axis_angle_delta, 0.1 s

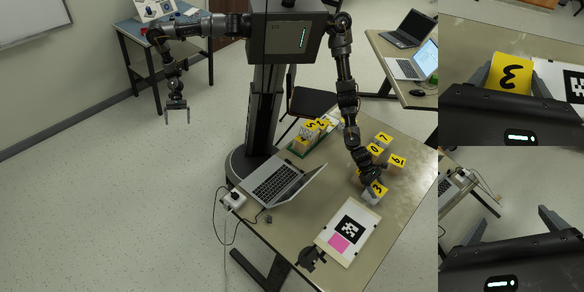R 273 -564 200, 76 4 -64, 5 -100 0, 110. L 675 455 73, 58 47 -67, 63 -78 0, 78. Base. Camera 1428 -369 1259, -67 2 -74, 3 100 0

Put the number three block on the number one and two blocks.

right position: -0.1 0.0 0.0
left position: 0.0 0.1 2.4; rotation: -0.78 -0.62 -0.05 0.1; gripper: 7.2
